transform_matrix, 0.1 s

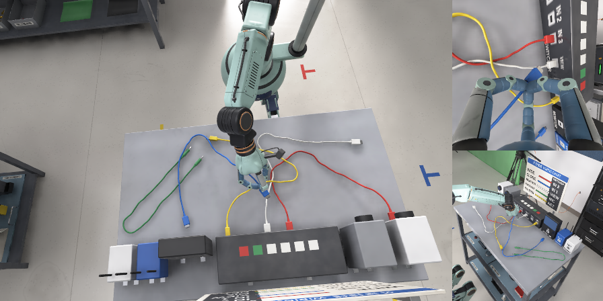R 609 -87 96, 54 23 -81, 70 -65 28, 1, tips 0 -10 133, 5 3 130, -8 6 133. Base. Camera 832 -162 948, -39 -2 -92, 10 99 -7
matrix: 0.464 0.703 0.538 0.609 0.724 -0.652 0.227 -0.087 0.511 0.284 -0.812 0.096; gripper: 0.001; thumb: 0.000 -0.010 0.133; index: 0.005 0.003 0.130; middle: -0.008 0.006 0.133
base: 0.000 0.000 0.000

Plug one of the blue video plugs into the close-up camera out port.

matrix: 0.518 0.649 0.557 0.616 0.679 -0.708 0.194 -0.033 0.521 0.278 -0.807 0.096; gripper: 0.000; thumb: 0.000 -0.004 0.129; index: 0.001 0.000 0.127; middle: 0.000 0.000 0.127
